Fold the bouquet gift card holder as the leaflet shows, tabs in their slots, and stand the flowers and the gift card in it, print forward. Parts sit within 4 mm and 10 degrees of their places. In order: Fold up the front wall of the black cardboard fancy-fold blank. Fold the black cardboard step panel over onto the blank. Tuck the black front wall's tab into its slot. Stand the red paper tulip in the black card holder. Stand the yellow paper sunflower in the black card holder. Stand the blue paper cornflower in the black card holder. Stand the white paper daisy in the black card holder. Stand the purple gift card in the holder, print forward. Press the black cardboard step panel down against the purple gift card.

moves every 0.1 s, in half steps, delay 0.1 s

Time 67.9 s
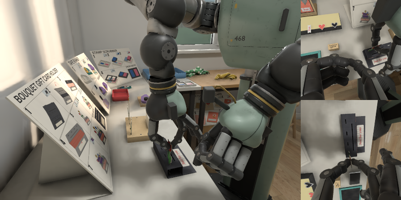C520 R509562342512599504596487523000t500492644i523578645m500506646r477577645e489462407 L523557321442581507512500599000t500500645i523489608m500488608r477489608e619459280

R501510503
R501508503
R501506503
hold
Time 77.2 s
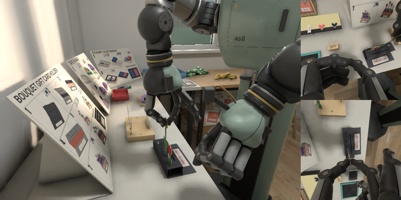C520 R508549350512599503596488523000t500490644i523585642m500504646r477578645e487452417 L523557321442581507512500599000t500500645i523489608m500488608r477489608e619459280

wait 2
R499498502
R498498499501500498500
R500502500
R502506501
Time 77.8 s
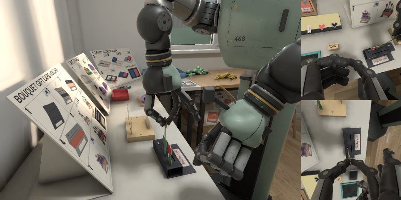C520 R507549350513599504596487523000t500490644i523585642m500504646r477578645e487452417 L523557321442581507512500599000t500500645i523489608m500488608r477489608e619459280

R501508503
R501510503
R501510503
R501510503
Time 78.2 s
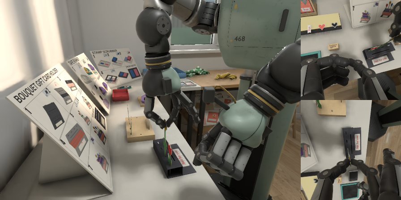C520 R507551350513599504596487523000t500490644i523585642m500504646r477578645e486453416 L523557321442581507512500599000t500500645i523489608m500488608r477489608e619459280

R501508503
R502508501
R502508501
R501510503
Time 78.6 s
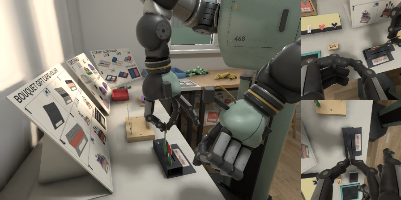C520 R507553350513599504596487523000t500490644i523585642m500504646r477578645e486454416 L523557321442581507512500599000t500500645i523489608m500488608r477489608e619459280

R501510503
R501508503
R501508503
R501508503
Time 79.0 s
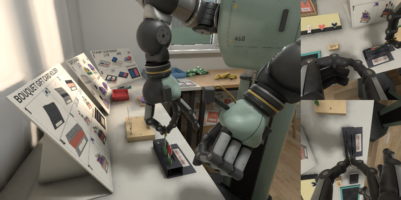C520 R507555350513599504596487523000t500490644i523585642m500504646r477578645e486456416 L523557321442581507512500599000t500500645i523489608m500488608r477489608e619459280

R504508502
R502510501
R501508503
hold
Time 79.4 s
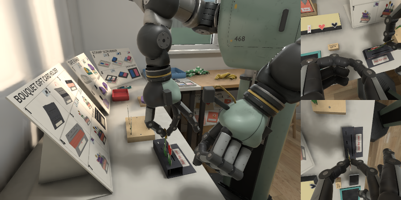C520 R507558350513599504596487523000t500490644i523585642m500504646r477578645e486457415 L523557321442581507512500599000t500500645i523489608m500488608r477489608e619459280

hold
R501500503500502500500t500504498m500493497
R501500503500504500500t500500501m500499500
R501500503500504500500t500499500m500501500
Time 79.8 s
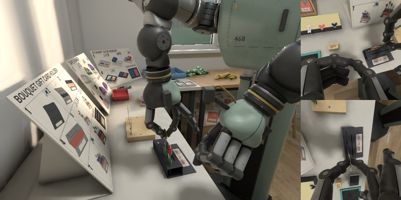C520 R507558350513599504597487522000t500490644i523585642m500505646r477578645e486457415 L523557321442581507512500599000t500500645i523489608m500488608r477489608e619459280

Rt500499500
R501500503500502500500t500499499m500501499
R500498500t500499500
R502490501t500495500i500501499m500505500r500502499
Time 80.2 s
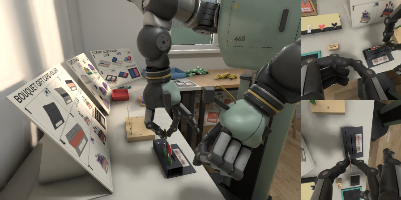C520 R507558350513599504597487520000t500489644i523585642m500507646r477578645e485458415 L523557321442581507512500599000t500500645i523489608m500488608r477489608e619459280

R501478503t500490500i500509494m500511500r500513493
R498462510i500510493m500511500r500518489
R491454520i500511492m500508500r500518488
R466468539498502499500t500498500i500510492r500513491
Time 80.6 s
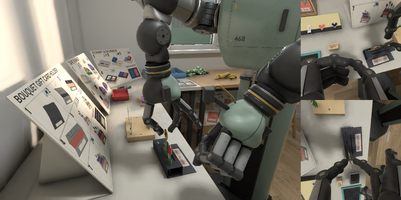C520 R507552351513599503597487520018t500481644i523592638m500516646r477591638e485454419 L523557321442581507512500599000t500500645i523489608m500488608r477489608e619459280

R440490558500504500500i500508493r500509493e481488560
R422502572500504500500i500506495
R419506574500504500500
R427508576500504500500
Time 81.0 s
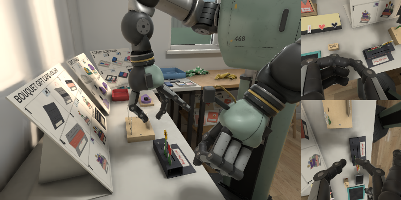C520 R494550364513599502597487518021t500480644i523601630m500518646r477602630e481453434 L523557321442581507512500599000t500500645i523489608m500488608r477489608e619459280

R434506579
R450504583499502502500
R465502583e495500573
R478500585e500498571
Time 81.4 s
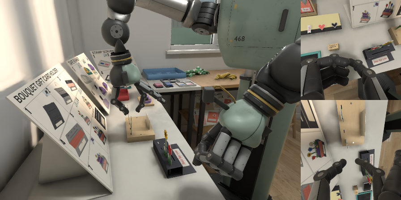C520 R481552381513599501598487516021t500480644i523602629m500518646r477602630e478454451 L523557321442581507512500599000t500500645i523489608m500488608r477489608e619459280

R484500590
R487500593
R487500584
R493498552
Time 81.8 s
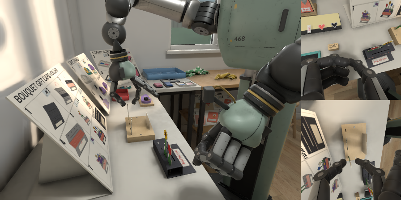C520 R477552400513599501598487516021t500480644i523602629m500518646r477602630e479456470 L523557321442581507512500599000t500500645i523489608m500488608r477489608e619459280

hold
R503498499
hold
R502498501
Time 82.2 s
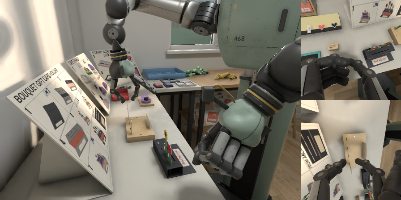C520 R476552404513599502598487516021t500480644i523602629m500518646r477602630e480456471 L523557321442581507511500599000t500500645i523489608m500488608r477489608e619459280

hold
hold
hold
hold
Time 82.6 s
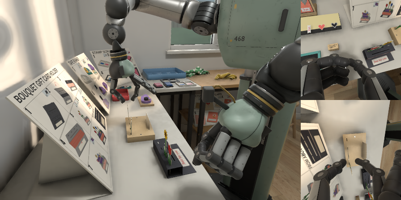C520 R476552404513599502598487516021t500480644i523602629m500518646r477602630e480456471 L523557321442581507512500599000t500500645i523489608m500488608r477489608e619459280

hold
hold
R503498499
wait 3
R504508502
R504518502
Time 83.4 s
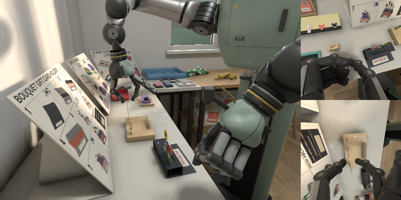C520 R476552404513599502598487516021t500480644i523602629m500518646r477602630e479456471 L523557321442581507512500599000t500500645i523489608m500488608r477489608e619459280

R504524502
R503522499m500499500
R503522499502500501500t500504500m500496500
R504520502
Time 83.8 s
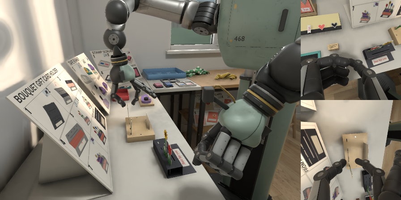C520 R476557404513599502598487516021t500480644i523602629m500518646r477602630e478459470 L523557321442581507512500599000t500500645i523489608m500488608r477489608e619459280

R502512501m500496500
Rt500504500m500496500
Rt500504500m500496500
Rm500496500
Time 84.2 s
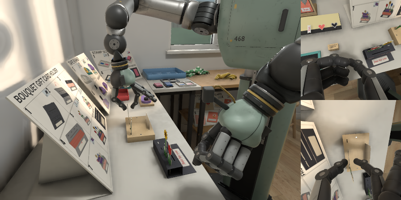C520 R476560404513599503598487516012t500484644i523602629m500513646r477602630e478459469 L523557321442581507512500599000t500500645i523489608m500488608r477489608e619459280

Rt500504500m500496500
Rt500504500m500496500
Rm500496500
Rt500504500m500496500
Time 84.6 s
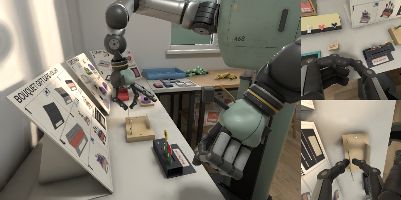C520 R476560404513599503598487516003t500488644i523602629m500509646r477602630e478459469 L523557321442581507512500599000t500500645i523489608m500488608r477489608e619459280

Rt500504500m500496500
hold
R502494501t500502499m500495498e501492498
R502480501t500505497i500495504m500490494r500495504e503488499
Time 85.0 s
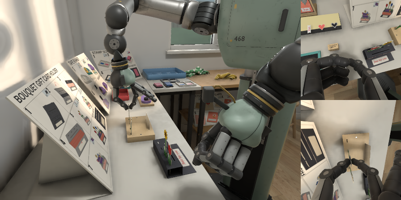C520 R476560404513599503598487516000t500491645i523602629m500507647r477602630e478459469 L523557321442581507512500599000t500500645i523489608m500488608r477489608e619459280

R506462501t500508496i500494505m500485492r500494505e505482503
R524458500i500494505m500487493r500494505e506480510
R544462496i500494505m500487494r500494505
R554472475500498500500i500494505r500494505
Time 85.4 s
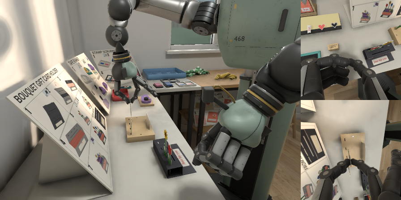C520 R481552404512599502598487516000t500491644i523596635m500505646r477596635e480455471 L523557321442581507512500599000t500500645i523489608m500488608r477489608e619459280

R557480449500496500500i500493505r500493505
R556490429500496500500i500493504r500493504
R553494416500496500500t500508496i500494504r500496503e497482408
R550496413500494500500i500494504r500495503e502484402
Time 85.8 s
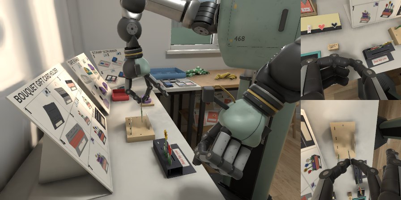C520 R492549390512599503597488519000t500491644i523588640m500505646r477588640e479452456 L523557321442581507511500599000t500500645i523489608m500488608r477489608e619459280

R550496413500494500500i500493504r500495503e507490401
R546496416498494499500i500496502r500498501e510496408
R544498417498494499500r500498501e514498409
R535506421i500499500r500498501e516506415
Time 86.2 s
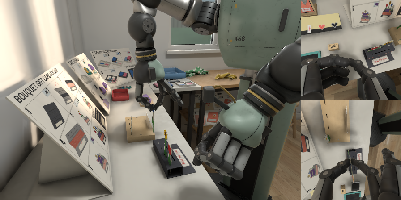C520 R502549371512599504596488523000t500491644i523583643m500505646r477585642e481450436 L523557321442581507512500599000t500500645i523489608m500488608r477489608e619459280

R528512427i500498501e517512422
R517514450
R507514475i500497501r500498501
R503510493
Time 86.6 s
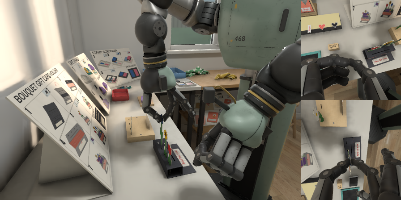C520 R506552359512599504596487524000t500491644i523581644m500505646r477583643e484452424 L523557321442581507511500599000t500500645i523489608m500488608r477489608e619459280

hold
Ri500499501
hold
hold
hold
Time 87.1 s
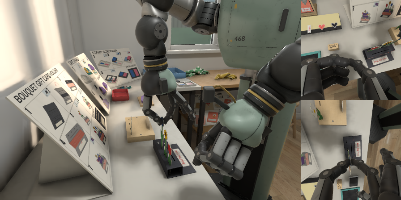C520 R506552359512599503596488524000t500491644i523578645m500505646r477582644e484452424 L523557321442581507512500599000t500500645i523489608m500488608r477489608e619459280

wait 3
R501498503
hold
hold
R499498502
R496498500501500498500
R496502500
R500506500501500498500
